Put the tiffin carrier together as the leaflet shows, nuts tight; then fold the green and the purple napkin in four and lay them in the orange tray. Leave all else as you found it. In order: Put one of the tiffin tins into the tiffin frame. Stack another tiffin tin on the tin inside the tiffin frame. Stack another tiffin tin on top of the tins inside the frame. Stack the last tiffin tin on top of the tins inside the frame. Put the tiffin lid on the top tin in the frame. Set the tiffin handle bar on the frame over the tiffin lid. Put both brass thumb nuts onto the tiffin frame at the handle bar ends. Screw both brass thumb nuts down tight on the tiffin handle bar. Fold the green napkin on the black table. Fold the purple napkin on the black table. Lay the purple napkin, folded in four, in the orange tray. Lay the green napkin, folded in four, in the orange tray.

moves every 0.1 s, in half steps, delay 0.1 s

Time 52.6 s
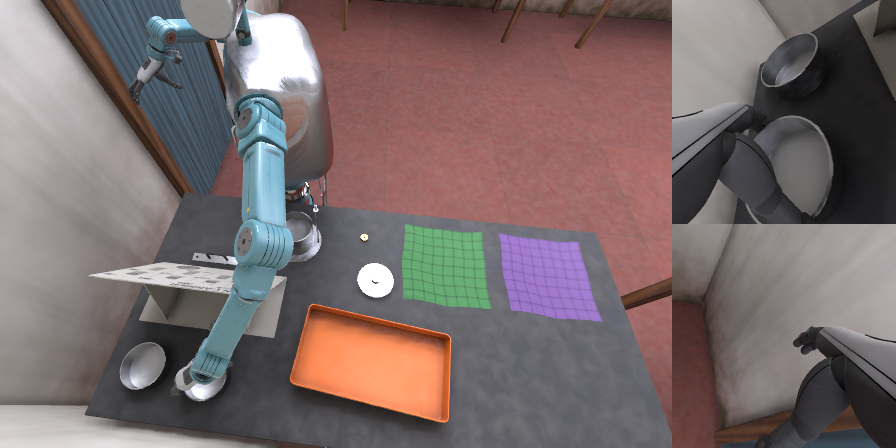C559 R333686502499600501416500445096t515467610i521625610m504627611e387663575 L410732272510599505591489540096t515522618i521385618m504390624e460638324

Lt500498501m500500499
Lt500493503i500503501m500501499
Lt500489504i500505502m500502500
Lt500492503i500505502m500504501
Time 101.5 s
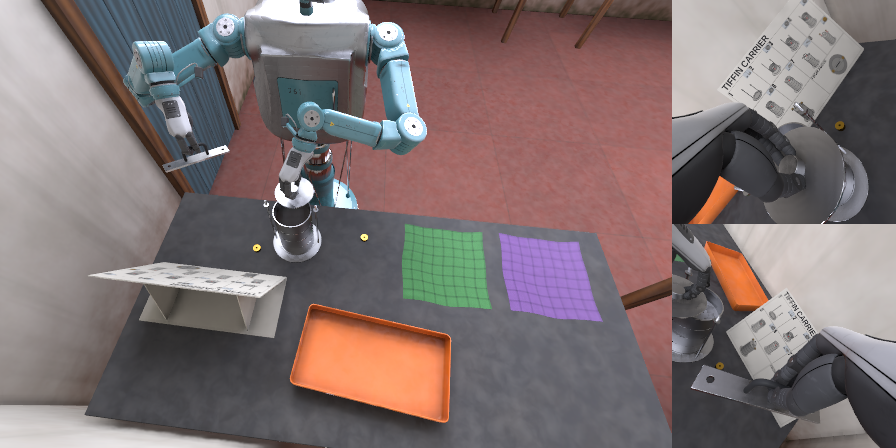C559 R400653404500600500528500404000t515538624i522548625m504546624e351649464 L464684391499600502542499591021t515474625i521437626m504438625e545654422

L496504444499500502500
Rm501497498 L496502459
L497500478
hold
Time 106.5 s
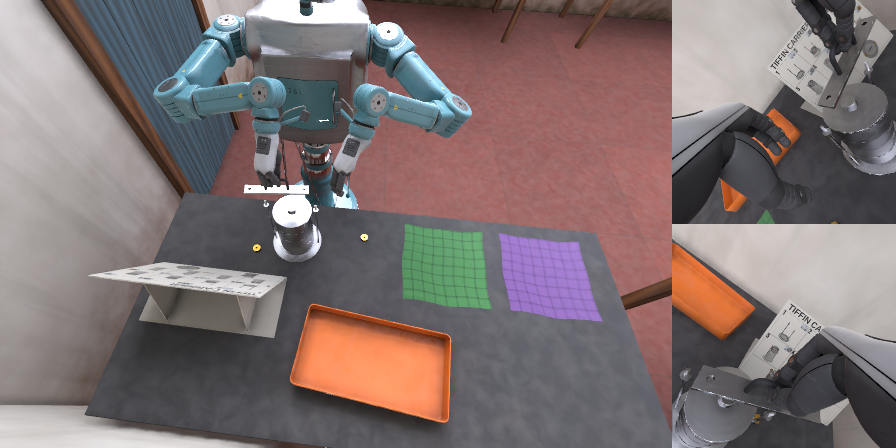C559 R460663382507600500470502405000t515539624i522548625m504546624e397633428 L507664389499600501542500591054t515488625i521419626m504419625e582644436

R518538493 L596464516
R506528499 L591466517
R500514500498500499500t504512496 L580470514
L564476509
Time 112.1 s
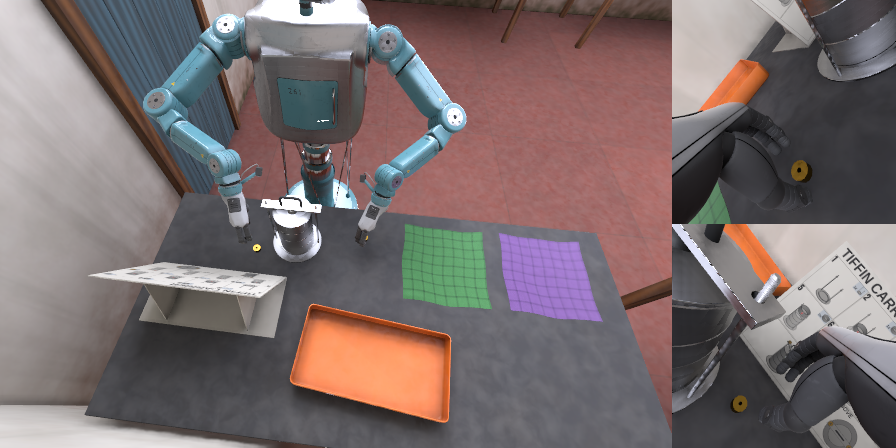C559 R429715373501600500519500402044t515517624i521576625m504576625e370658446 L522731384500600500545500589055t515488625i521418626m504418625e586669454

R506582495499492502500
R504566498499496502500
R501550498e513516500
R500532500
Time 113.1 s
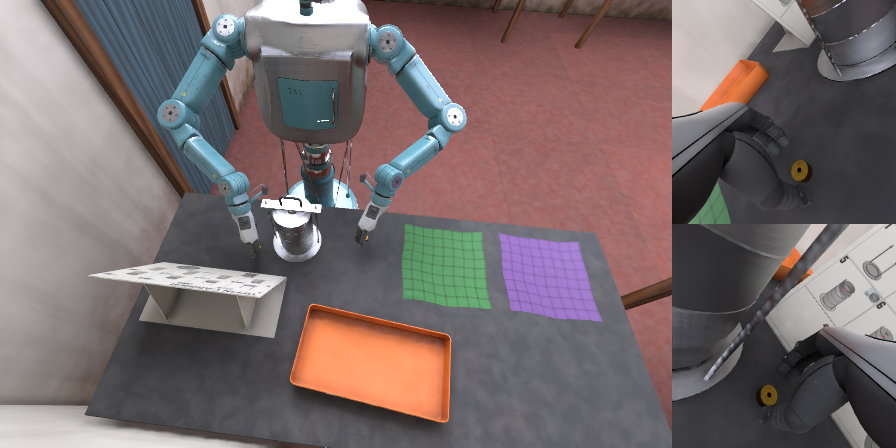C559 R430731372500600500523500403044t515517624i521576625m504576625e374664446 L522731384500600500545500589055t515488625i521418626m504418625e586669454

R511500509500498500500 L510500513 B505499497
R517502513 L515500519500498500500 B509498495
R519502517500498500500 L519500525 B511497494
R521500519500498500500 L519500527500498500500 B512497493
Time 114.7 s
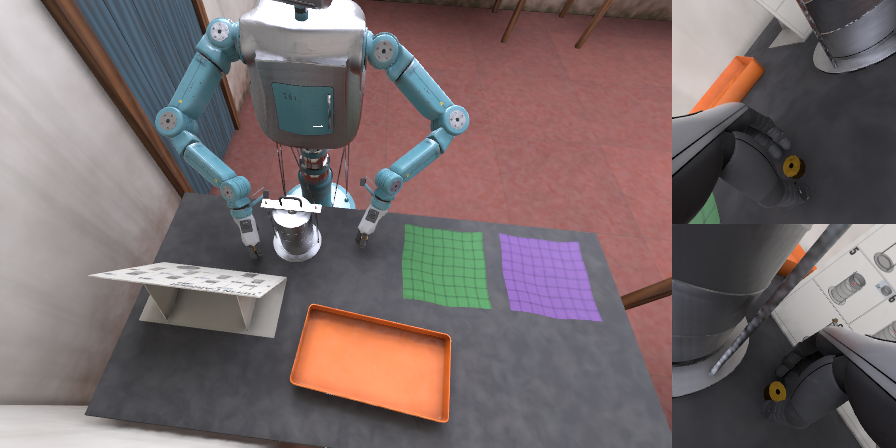C559 R430737372500600500523500403032t515524624i521571625m504570625e372668444 L522737384500600500545500589044t515484625i521424626m504425625e587669451

Rt500505500i500496500m500495500 Lt500496500i500506500m500505500
Rt500505500i500496500m500495500 Lt500496500i500505500m500505500
Rt500506500i500496500m500495500 Lt500495500i500507500m500505500
Rt500506500i500496500m500495500 Lt500495500i500507500m500505500
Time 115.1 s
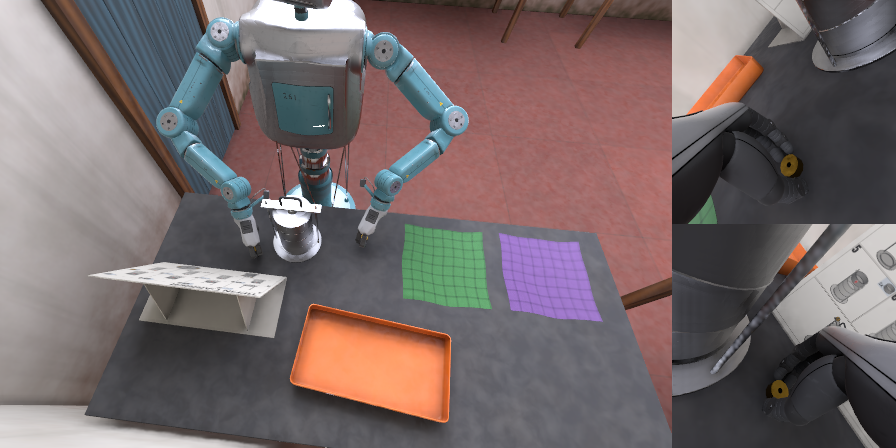C559 R430737372500600500523500403022t515527625i521565625m504563625e372669443 L522737384500600500545500589031t515478625i521431626m504432625e587669451

Rt500501499i500496500m500500499 Lt500495500i500507500m500505500
Rt500501499i500496500m500501499 Lt500495500i500507499m500505500
Ri500496500 Lt500495500i500508499m500505500
Rt500507499i500499500m500497500 Lt499500500i500502500m500505500
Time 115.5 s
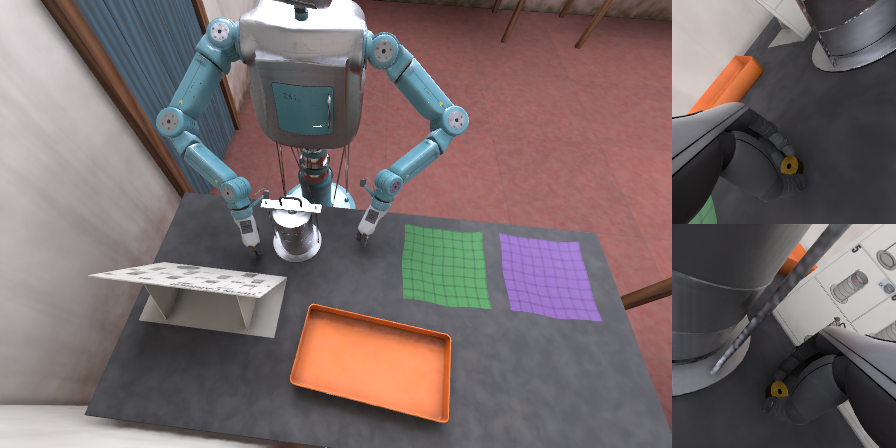C559 R430737372500600500523500403020t515527625i521561625m504563625e372669443 L522737384500600500545500589020t515473625i522438626m504438625e587669451

Rt501512498i500498499m500496500 Lt500496499i499503499m500501499
Rt501515497i500496498m500495499 Lt500491498i499505498m500501499
Rt501513497i500495498 Lt501486496i499507497m500502498
Rm501495498
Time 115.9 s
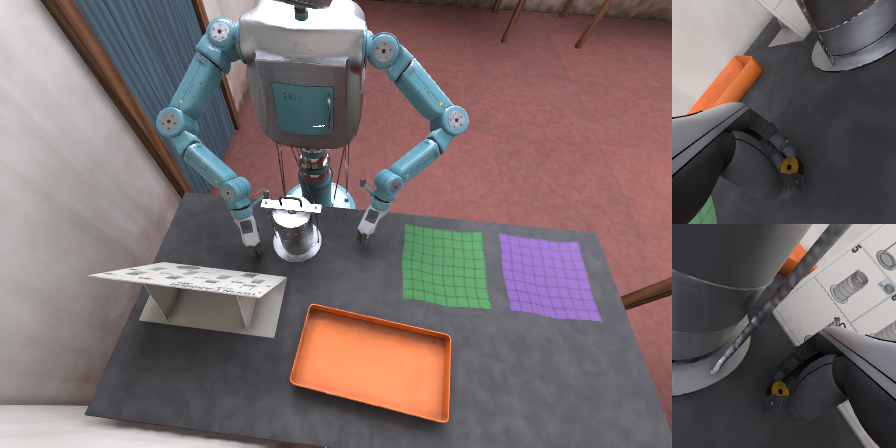C559 R430737372500600500523500403017t515530625i521561625m504562626e372669444 L522737384500600500545500589019t515473625i521439626m504439625e587669451

Rt501511497 Li500508498m501504499
Li500509498
hold
hold
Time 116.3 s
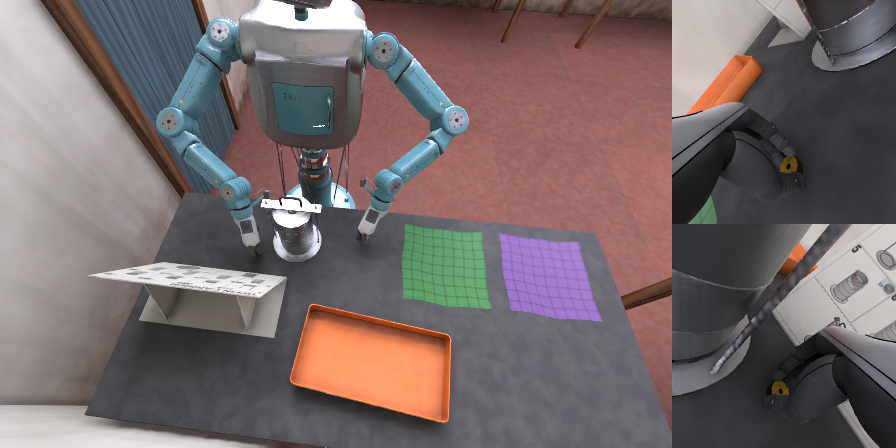C559 R430737372500600500523500403017t516530625i521561625m504562626e372669444 L522737384500600500545500589018t515472624i522439626m504439626e587669451

R500478500
R500454500500498500500
R500432500500494500500
R503420502500490500500 L500498500
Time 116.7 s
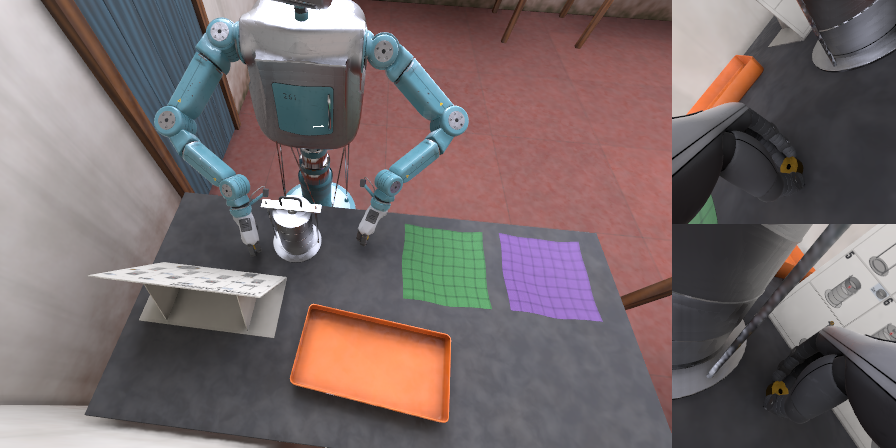C559 R430731372500600500524500403017t516530625i521561625m504562626e370665443 L522737384500600500545500589018t515472624i522440626m504439626e587669451

R505406504500482500500e475448490 L500478500
R508396503500474500500e473438489 L497454500500496500500t502490498i499507498
R506390505500472500500e477438490 L491436498500488500500t502491498i499506498m500503498
R506388505501472498500e482442494 L484430498500480500500
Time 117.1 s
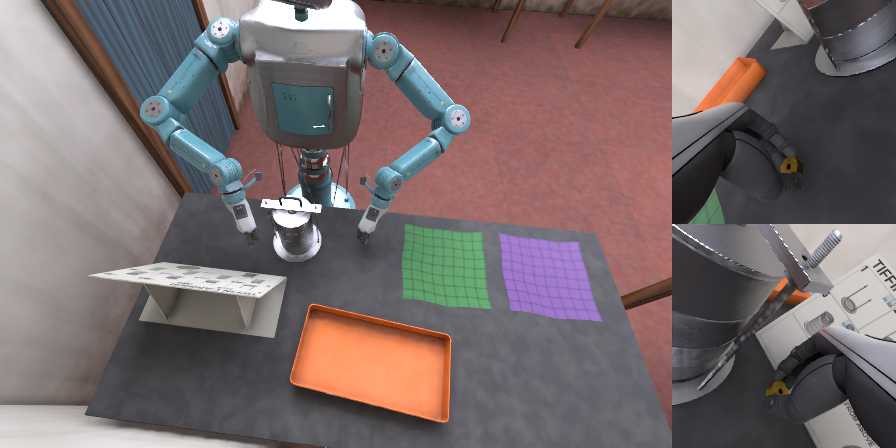C559 R431713373500600499536500407017t516530625i521561625m504562626e365657442 L522732384500600500544500590018t515472624i522439626m504439626e588667451

R506388505501472498500e489444491 L478426496500472500500
R508390506502470501500e492444491 L474428498500466500500
R510396507502466501500t500507498i499497499e497450490 L472430496500462500500
R509404505500464500500t500509498i499496499e499454492 L471430495500460500500t501490498
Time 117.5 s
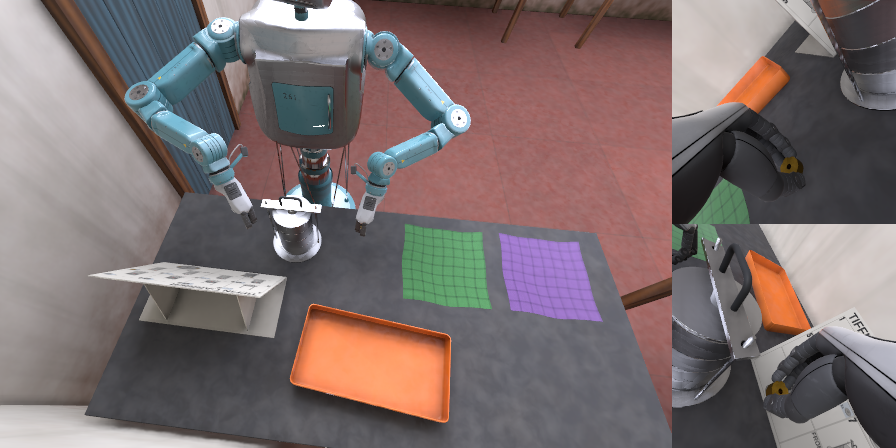C559 R433686375500600500558500418017t516530625i521561625m504562626e362642440 L517715383500600500523500597018t516472624i521439626m504439625e585667445

R510424507501462498500e505468491 L470430497500462500500t501489498i499507498m500504499
R510446507501462498500e507480490 L471430498498462499500t501488497i499508497
R511466506500462500500 L472430496501462498500t501489498i500507498
R510482507500462500500 L472434496501462498500t502488497i500508497
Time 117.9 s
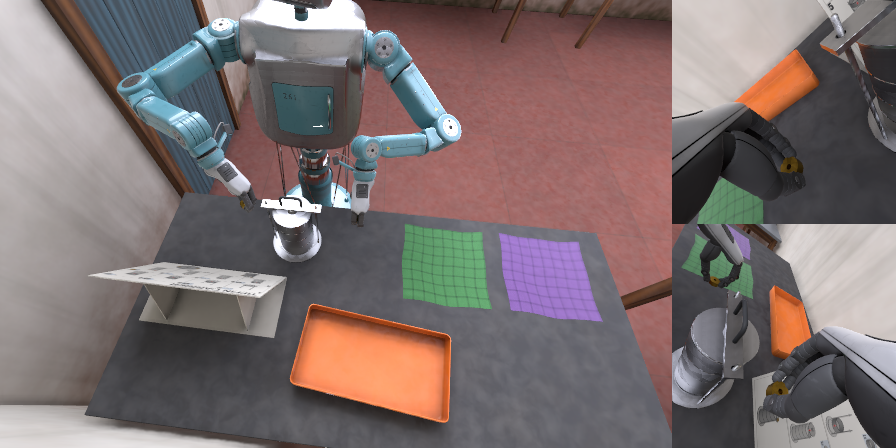C559 R435672376500600500578500437017t516530625i521561625m504562626e364637438 L511700383499600499494501600018t515472625i521439626m504439625e574669435

R510492507500460500500 L472438496501462498500
R510496507500460500500 L470442497500462500500t502489498i499507498e441462442
R510496507500462500500t500510497m500494497 L470448497500462500500t501491498i499505499m500503499e466406433
R508496506500464500500 L474454498501464498500t501490498e477370434
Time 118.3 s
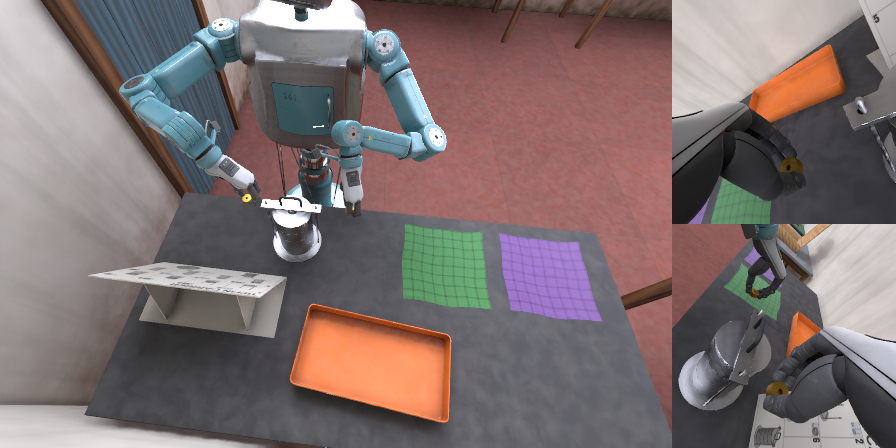C559 R437670378500600500593500462017t516530625i521561625m504562626e367637435 L505687382499600500466500594018t516472625i521440626m504439625e562660422

R508496506500464500500 L477458497501464498500t501489497i499507498m500504498e472368445
R510496507500464500500 L474460495500462500500t501488497i499508497e459382458
R510494507500462500500 L474462495500460500500e449398471
R510494507500462500500 L472464496499460502500e445414480
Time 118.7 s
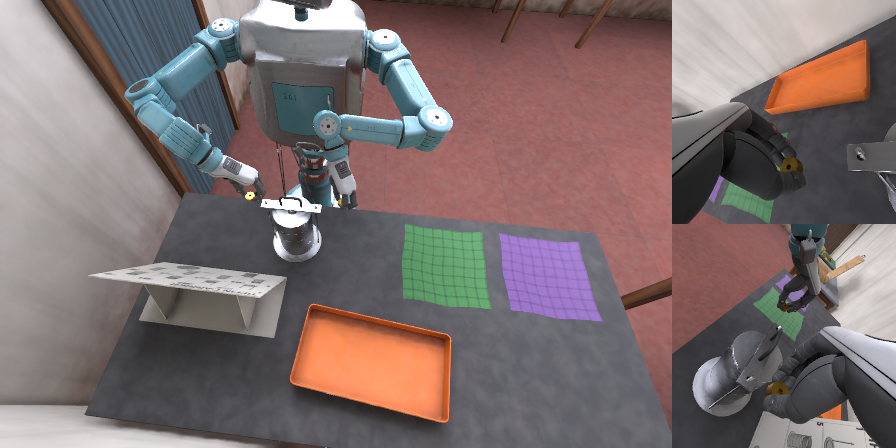C559 R439669379500600500599500489017t516530624i521561625m504562625e372637432 L499679381501600500442501581017t516472625i521440626m504439625e554635413

R510496507500462500500 L471470498499462502500e447428487
R510496507500462503500 L470476497502462501500e439440491
R511494506500462503500 L471478495502462501500e441450495
R511496509500462500500 L472482496500462500500e443456499
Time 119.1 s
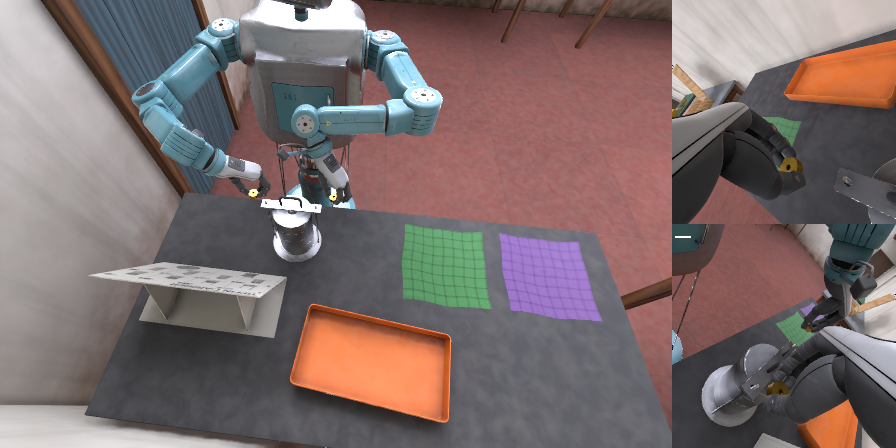C559 R441667381500600500598500517017t516530624i521561625m504562625e379636428 L493672380500600500421500561017t516472625i521440625m504439625e542621410

R510496507500462500500 L471482498500462500500e440458502
R510494507500462500500 L470482497500462500500e441462505
R510496507500462500500 L472482496500462500500e442470506
R510496507500462500500 L472484496499464502500e447472510
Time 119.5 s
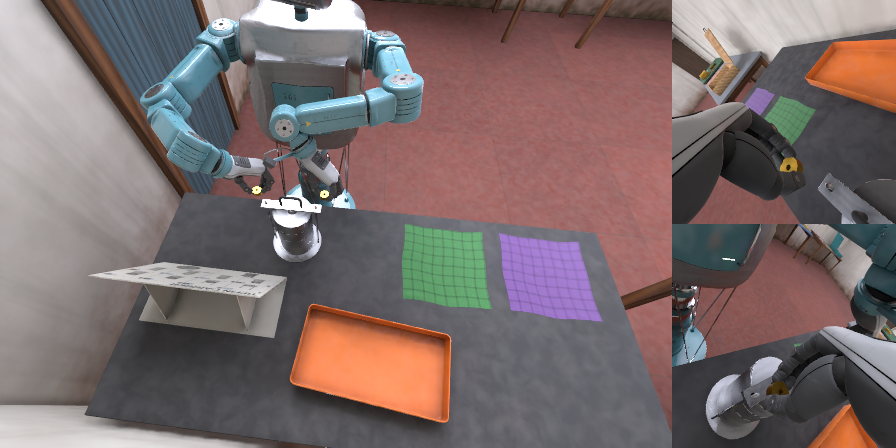C559 R443667383500600500589500545017t516530624i521561625m504562625e386635425 L487669379500600500407500536017t516472625i521440625m504439625e530613411

R508508506500468500500 L476498499499470502500t500489497i500507498e454484507
R506524505499476502500t499509498 L481516498500476500500e460492507
R504534501500486503500 L490530497500486500500t499490497i500506498e472498504
R502536501500494500500 L496534499500494500500t500491498m500503499e483500502
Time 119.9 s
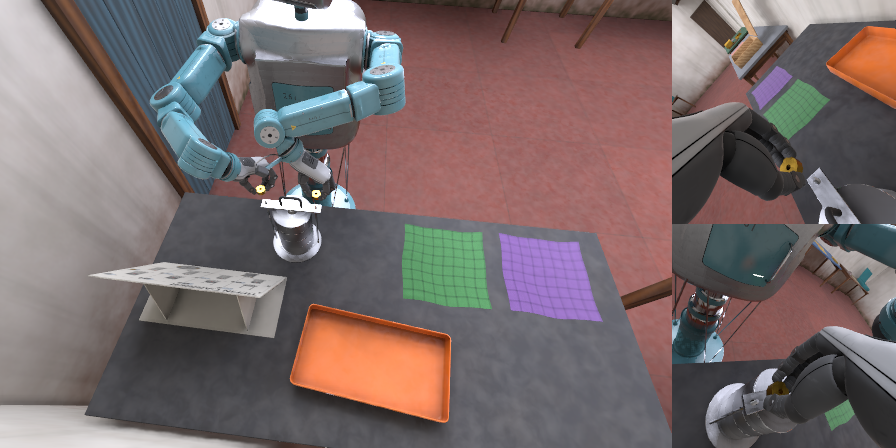C559 R444669384500600500578500563017t515529625i521561625m504562625e392635423 L482670378500600500401500516017t515472625i521440626m504439625e521611412

R502526501 L499524502t500492498i500505499e493498502
R500508500500500500500 L500506500
hold
hold
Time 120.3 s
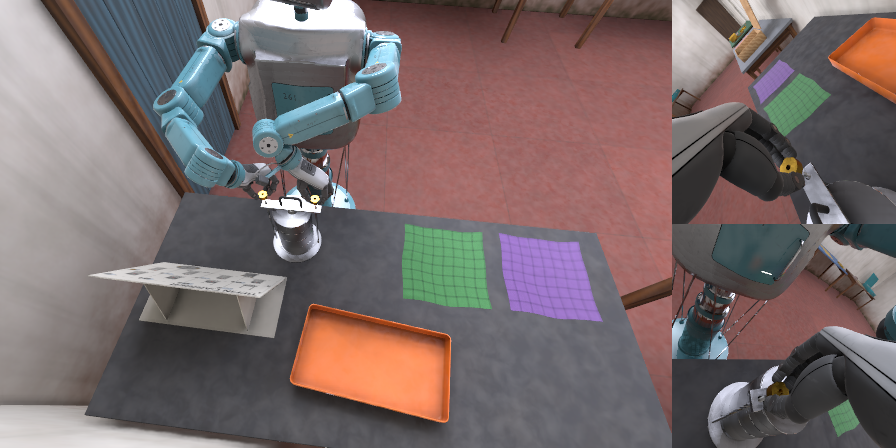C559 R444674384500600500577500564017t515529625i521561625m504562625e392637423 L482674379500600500401500514018t515472624i522440626m504439625e520610412

hold
hold
L500500500
R498500499 L498500499
hold
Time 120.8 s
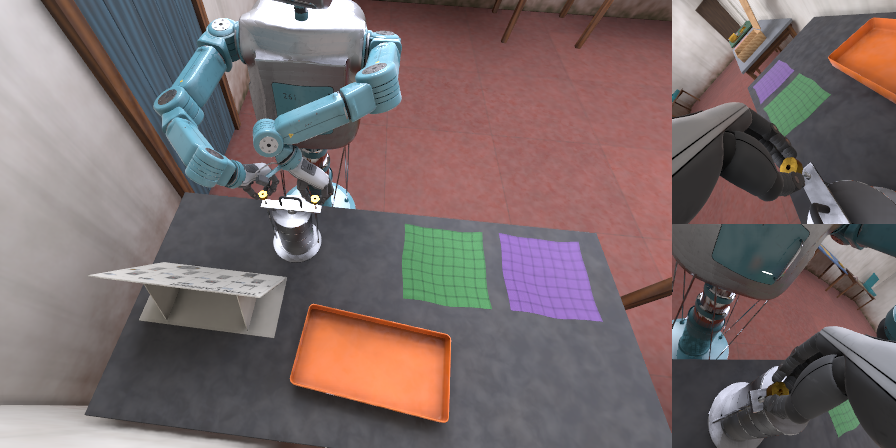C559 R444674384500600500577500564017t515529625i521561625m504562625e392637423 L482674378500600500401500514018t515472624i522440626m504439625e520611412

hold
hold
R500508503 L502508501
R500516503 L502518501e499498502
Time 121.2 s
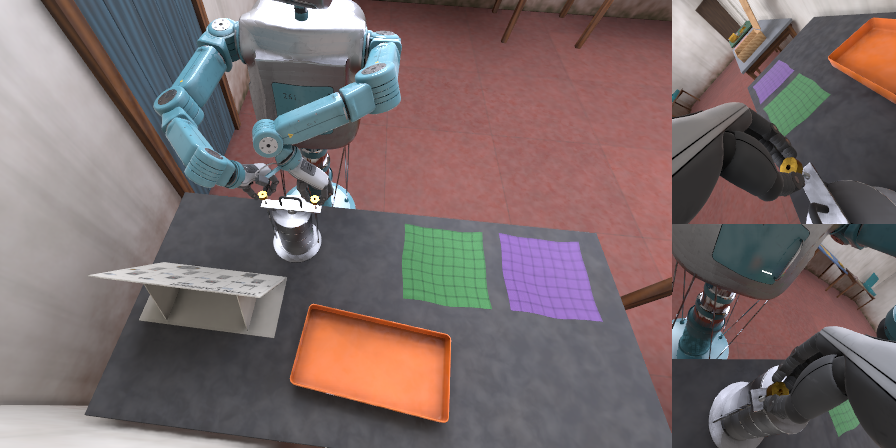C559 R444674384500600500577500564017t515529625i521561625m504562625e392638423 L482674378500600500401500514018t515472624i522440626m504439625e520611412

R499520502 L503520502e499496502
R499518502 L502516501e494498501
R499512502 L502514501e497500500
R500508500 L500508500t502491498i499505498
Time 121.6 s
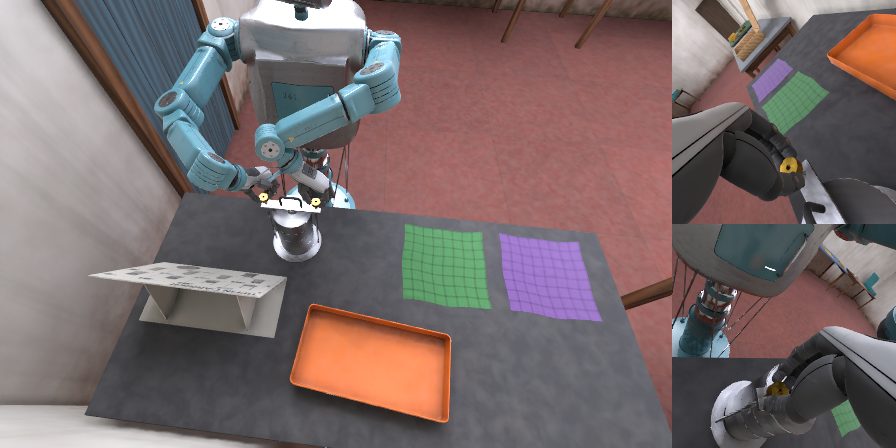C559 R444678384500600500577500564017t515529625i521561625m504562625e391640424 L482678379500600500401500514018t515472624i522440626m504439625e519611412

R503506500 L502504501
L503506502
R504504501 L504504501
R504504501 L504504501
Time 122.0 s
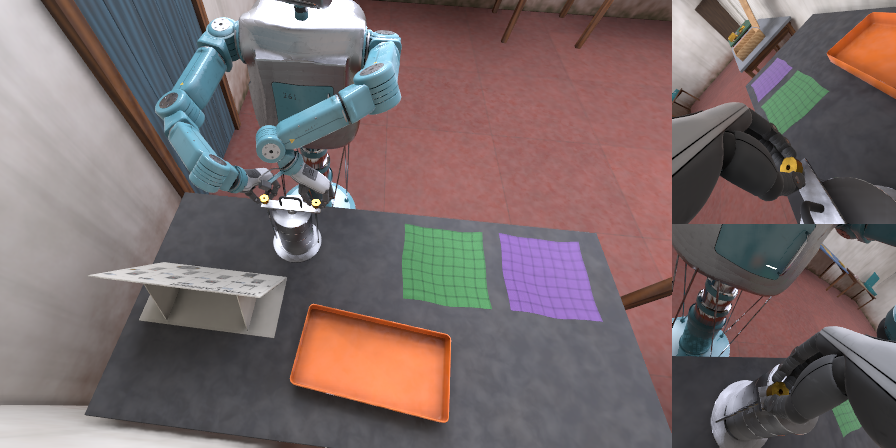C559 R445679384500600500577500564017t515529625i521560625m504562625e391640424 L483679379500600500401500514018t516472625i521440625m504439625e520611412

L503506500t501490498
R502502501 Lt501489497i500506498m501504498
R500504500 L500506500t501488497i500507498
R498504499 L498508499
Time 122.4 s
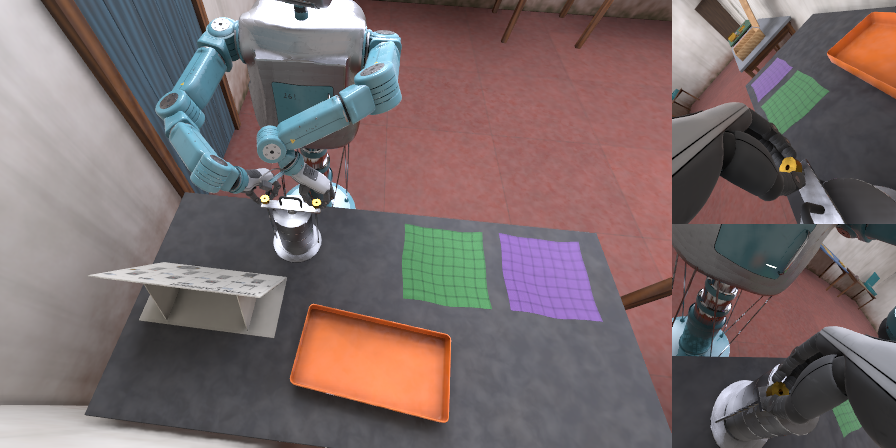C559 R445680384500600500577500564017t515529625i521560625m504562625e391640424 L483679379500600500401500514017t516472624i522440625m504439625e520611412

Rt500511497i500496498
Li499506498
hold
Ri500496499
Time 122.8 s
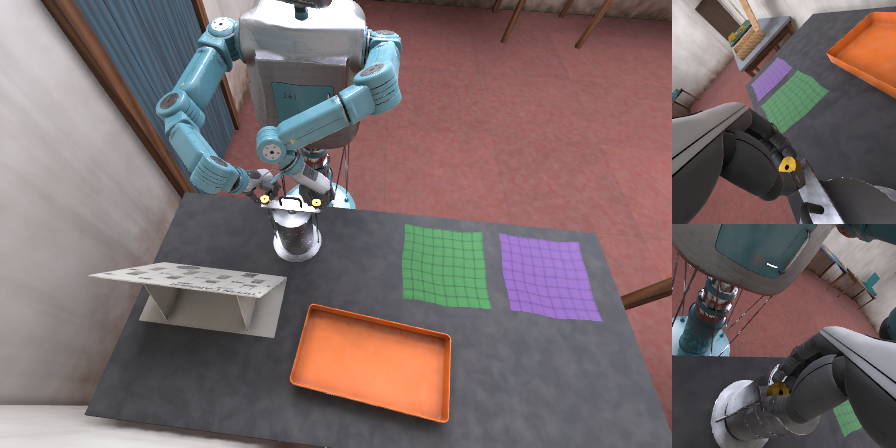C559 R445680384500600500577500564017t515529625i521560624m504562625e391641424 L483679379500600500401500514017t516472624i521441625m504439625e520611412

R500502500
R500504500
R500506500
hold
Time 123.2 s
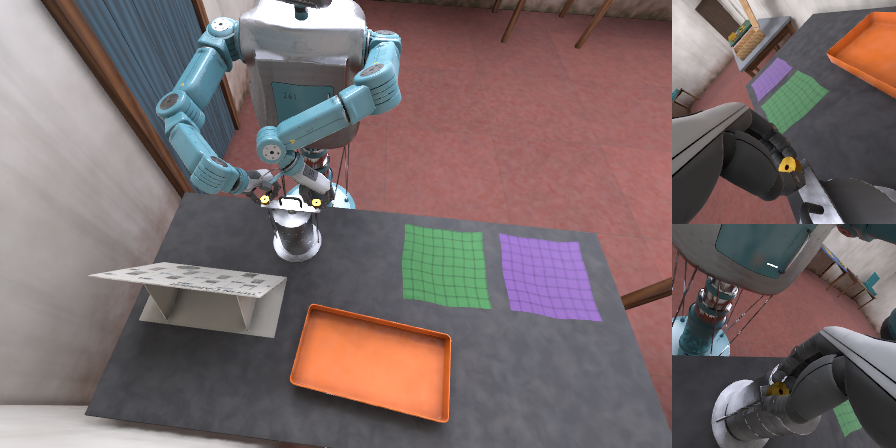C559 R445681384500600500577500564017t515529625i521560625m504562625e391641424 L483679379500600500401500514017t516472624i521441625m504439625e520611412

hold
hold
L497498498
L496492495
L498496496
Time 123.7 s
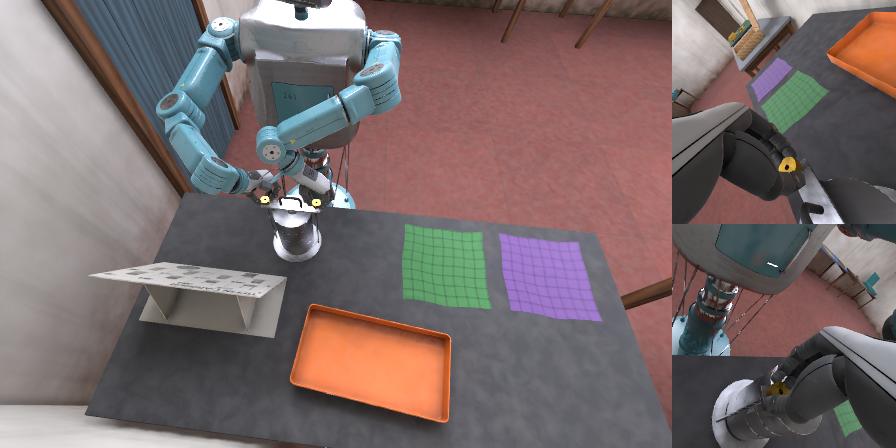C559 R445681384500600500577500564017t515529625i521560625m504562625e391641424 L483679379500600500401500514017t516472624i521440625m504439625e519611412

L498500499t499492498i500504499m500503499
L502504501
L502504501
L504504501t500492498
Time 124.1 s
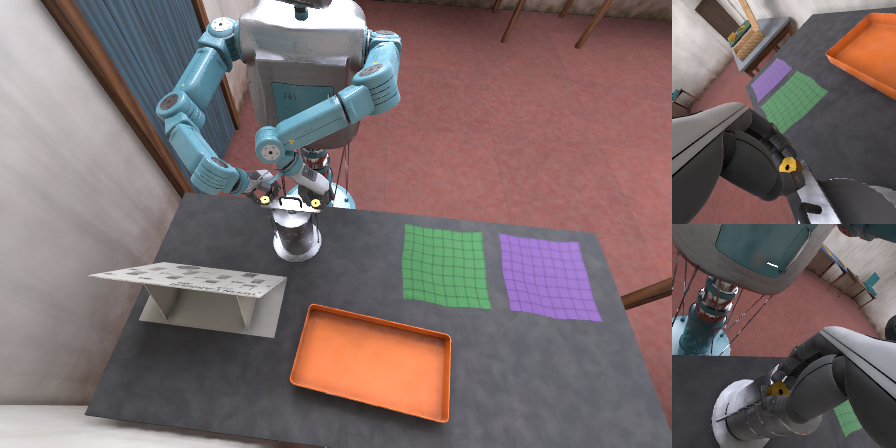C559 R445681384500600500577500564017t515529625i521560625m504562625e391641424 L483679378500600500401500514017t515472624i522440625m504439625e519611412

L504506501
hold
L502506501t501489498i499504499
L502508501t501488497i499505498m500504499
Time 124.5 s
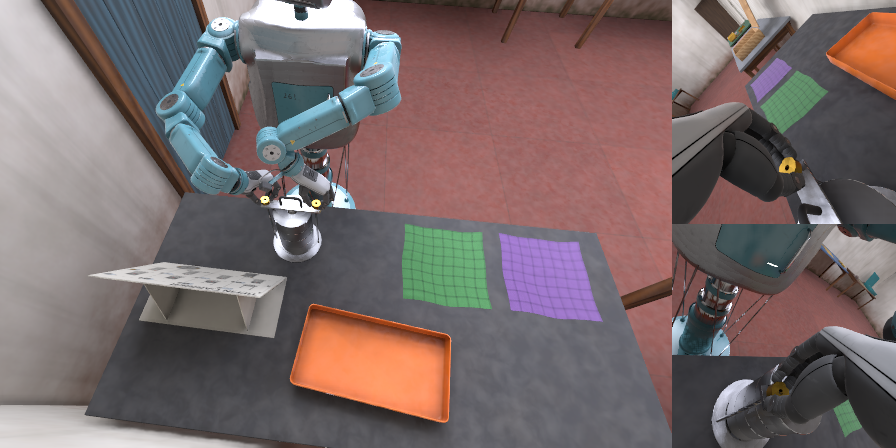C559 R445681384500600500577500564017t515529625i521560625m504562625e391641424 L483679378500600500401500514017t515472624i522441625m504439625e520611412

L500508500
L500508500
hold
hold
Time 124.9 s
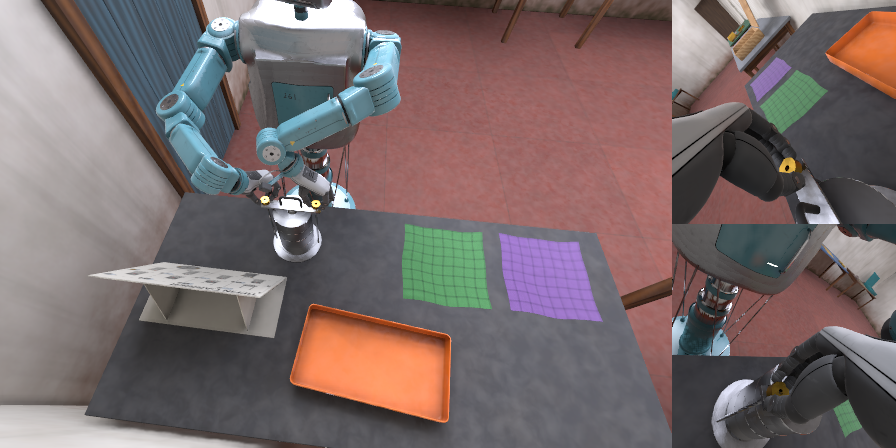C559 R445681384500600500577500564017t515529625i521560625m504562625e391641424 L483680378500600500401500514017t515472624i521441625m504439625e519612412

Rt501511498m500493498
R500500500498500499500t502512497m500493497 Lt501486496i500506498
R500500500498500496500t502513497i500495499 L502504501502500501500t501485496m500505498
R499502502499500494500i500494498 L503506500502500504500i500507498
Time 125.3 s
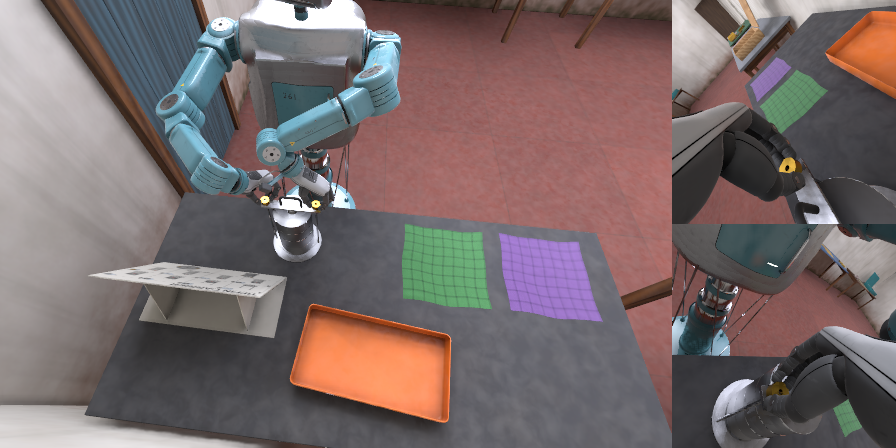C559 R445681384500600500577500564017t516529625i521560625m503561625e391641424 L483681378500600500401500514017t516472624i521441625m504439625e519612412

R497504500500500493500t500513496 L503508500501500506500
R497508500499500492500i499494498 L503508500501500508500
R497508500497500490500m501493497 L504508501501498511500i499506498
R497504500499504489500 L504504501501504511500
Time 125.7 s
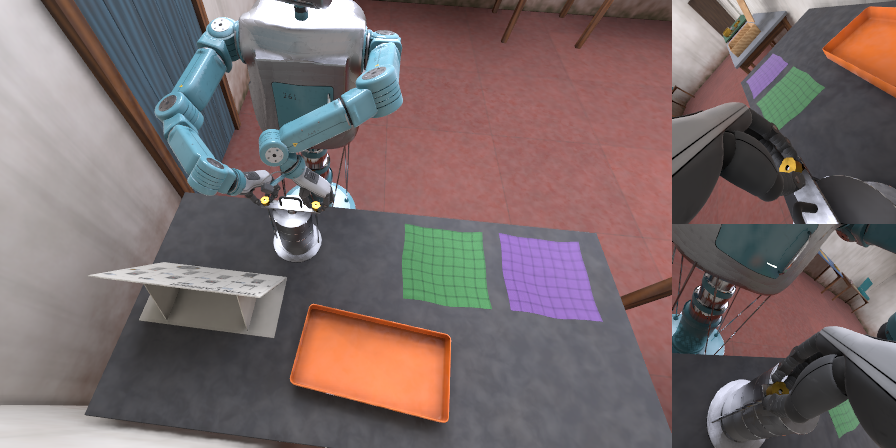C559 R444682384506600499577496564016t515530624i521560625m503562625e388643425 L483682378495600501401495514016t516472624i522441625m504440625e523613411

R499502502502530491500 L503502500500530507500
R502502501505560496500 L501502498495560504500
R502502501508588499500e420520542 L500502500490588503500e554470506
R502502501511604499500 L500502500490604503500
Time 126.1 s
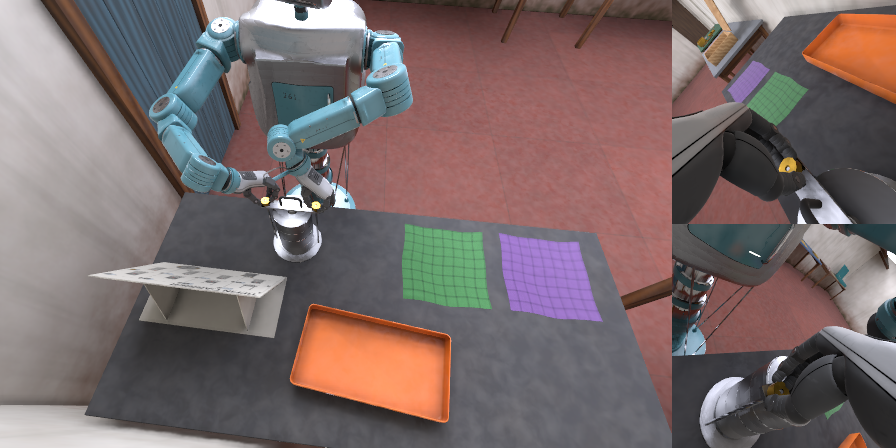C559 R445682384510599498592492538016t514530624i521560625m504563625e377647431 L482682378490600501410491543016t516472624i521441625m504440625e531609412

R502502501512606497500 L500502500490606500500
R503502500511604496500 L500500500489602501500e579486513
R500502500510598497500t503510498m501490496 L500500503490598503500t497485496m501502499
R500502500510594497500 L500500503492596501500
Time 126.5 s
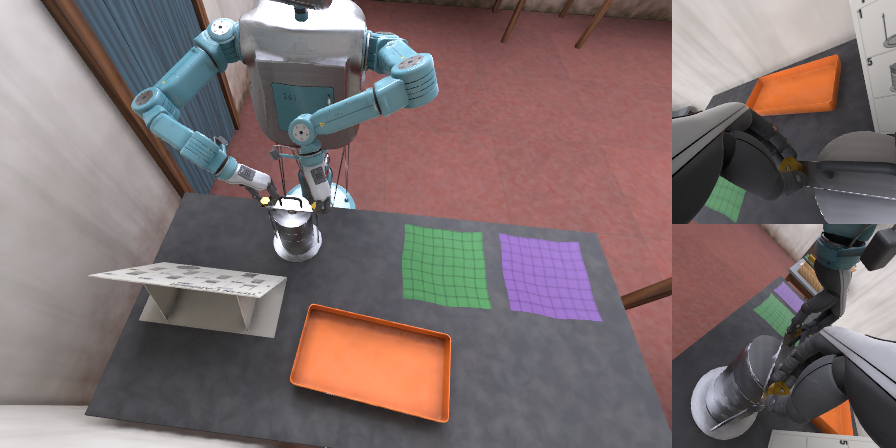C559 R445682384509600498593491464016t514531624i521561625m504564625e364647439 L482682378490599501464496593016t518472625i521441625m504441624e547606415

R501502498510594497500 L502500501492594501500e583506521
R500502500510596497500e509508495 L503500502490596503500
R500504500510596497500 L503500502489596501500
R500502497508582499500 L504500501490580503500e545502520
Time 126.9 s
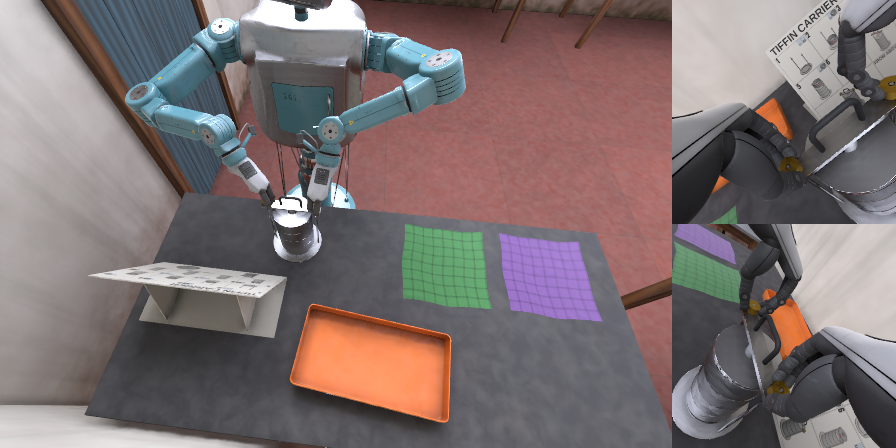C559 R446682384510599499549494413016t516531624i521561625m504563625e365647438 L481682379490599501532502595017t517471624i522440626m504439625e562608419

R498502499506564499500 L504502501493562502500e519486515
R500502500504552501500t500511497 L504502501494552501500t497487496i499509497m500506498
R500502500506548499500 L506502499494548501500
R500502500506550499500 L504502498494548501500e509506502
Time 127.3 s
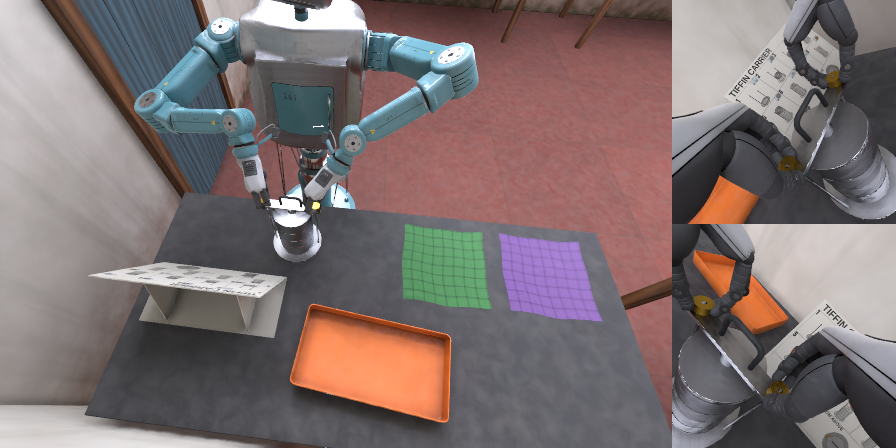C559 R446682384510599498505498400016t517530625i521561625m504562625e372648434 L481682380490599501571507570016t516470624i522439626m504438625e564605422

R500502500506550502500 L504500498494548501500e525546497
R500502500506550502500 L504500498494550501500e533578493
R498502499506550499500 L504500498494550501500e530592493
R500502500506550499500e539484479 L504500498493550502500e516588492
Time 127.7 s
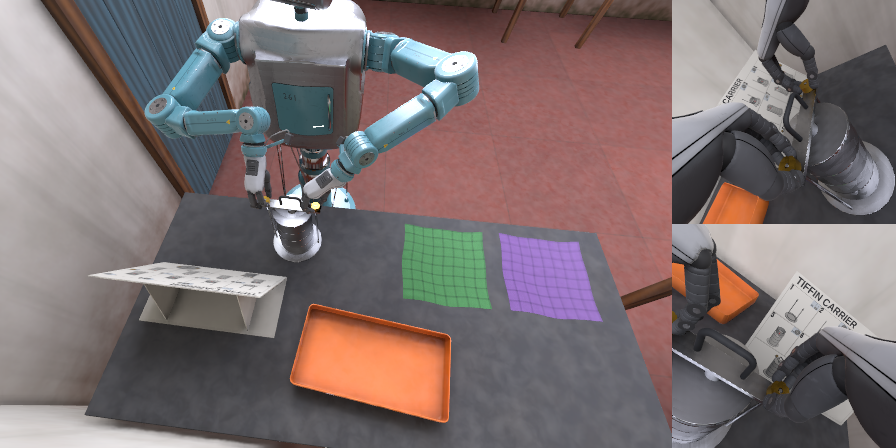C559 R446682384510599499469502405016t517530625i521560625m504562625e381649429 L482682380490599501591509541016t516470624i522439626m504438626e570618421

R500502500508562499500t498513497e545452471 L504500498493564502500e497594490
R500504497510584500500e558430467 L504502498492584501500
R498504496511600499500e570424468 L506502499490600503500
R497502498513608500500e577420476 L504502498489610501500
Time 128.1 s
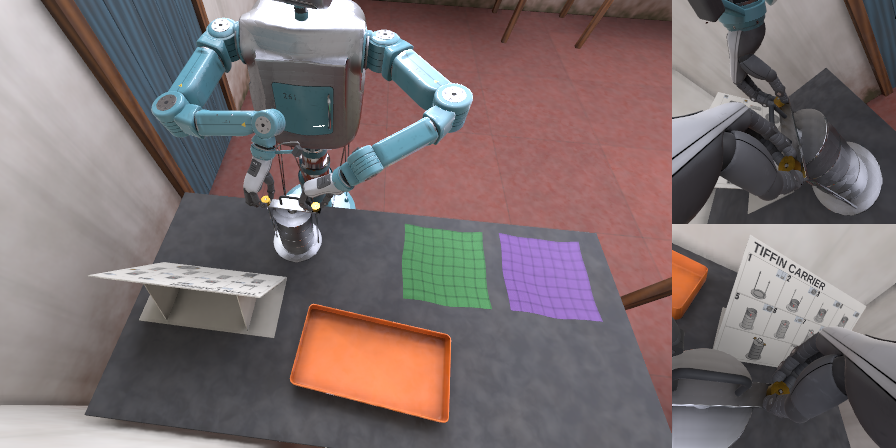C559 R446682383510599499425507434016t515529625i521559624m504561624e393636423 L482682380490599501599510490016t515469624i521439626m504437626e564633417

R497502500511604499500t501514496i500496499m500493498e573430483 L504502498489606501500
R498502499508590499500e563448490 L503500500490592503500t500489497m500509496
R500502500506566499500e542466497 L500500500494566501500
R501502498503532500500 L500500500497532500500
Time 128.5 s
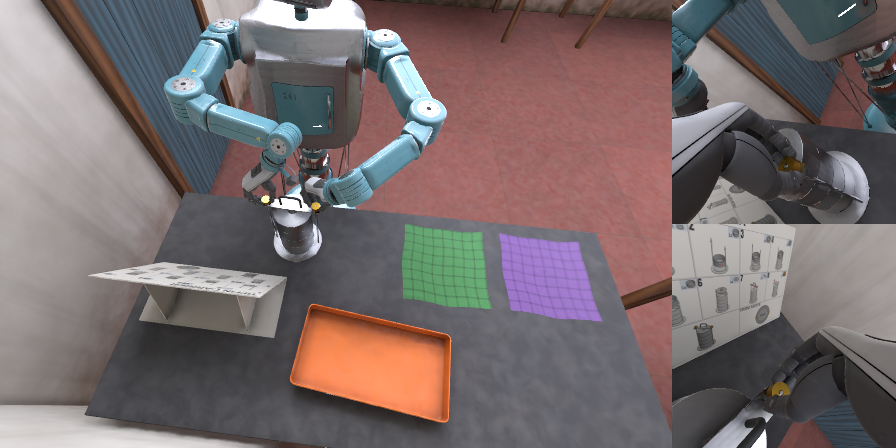C559 R445682383510600499400510499016t514529625i521558624m504561624e406625421 L483683380489599501567509427016t514470624i521440625m503438626e547635411

R501502498501508498500
Lt500489497i500506498m501506497
Lt500491498i500505499m501506498
Rt501508498i500498499m500496498 Lt500495499i500503499m501503499
